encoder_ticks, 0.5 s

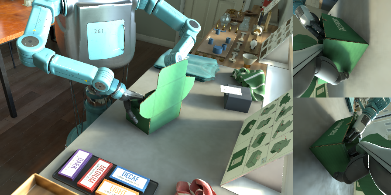R joints 75 33 -88 82 91 -31 -67, 584 -68 52, 52 9 -85, -10 99 5, 24, tips 15 28 124, 21 67 125, 4 67 125. L joints 65 41 -84 99 35 -37 -7, 556 121 22, 52 15 -84, -31 95 -2, 5, tips 14 -36 123, 21 -55 123, 4 -56 125. Torso joints 315. Base. Camera 1247 -519 688, -68 49 -55, 54 84 8
2902,2423,1052,2980,3083,1698,1285,24,15,28,124,21,67,125,4,67,125,2785,2510,1096,3173,2441,1633,1969,5,14,-36,123,21,-55,123,4,-56,125,315,0,0,2048

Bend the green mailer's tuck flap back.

3026,2506,1046,3164,3063,1596,1527,25,15,27,125,21,67,125,4,67,125,2780,2510,1098,3170,2430,1634,1972,0,17,-50,118,20,-51,121,4,-49,122,315,0,0,2048
